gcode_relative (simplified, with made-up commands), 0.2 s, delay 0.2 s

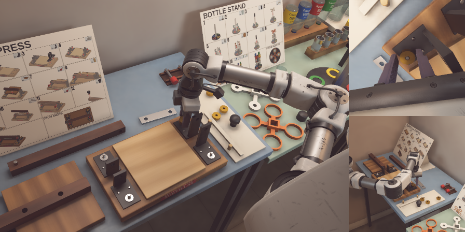R 696 -72 859, 0 0 -100, -92 39 0, 36. Base. Camera 145 398 1666, 53 -41 -74, -50 -86 12

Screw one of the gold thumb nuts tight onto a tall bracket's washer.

G91 G1 X0.0 Y0.0 Z0.0 A0.0 B0.0 C24.1 S36.0
